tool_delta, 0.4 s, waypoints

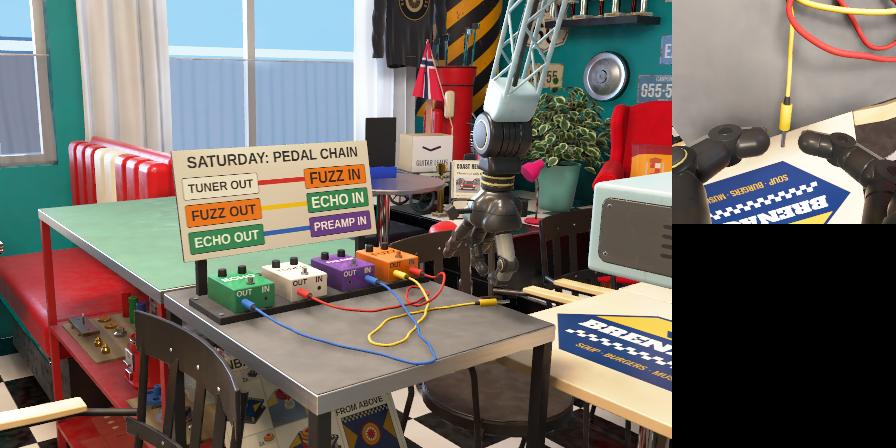R 296 376 1300, -2 100 8, -25 -9 96, 24, tips 0 -25 158, 30 125 157, 0 23 160, -30 119 162. Camera 436, 0 21 98, 100 -1 0

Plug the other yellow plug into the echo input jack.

R505504556500499504501t500502500i500500500m500499500r500506494
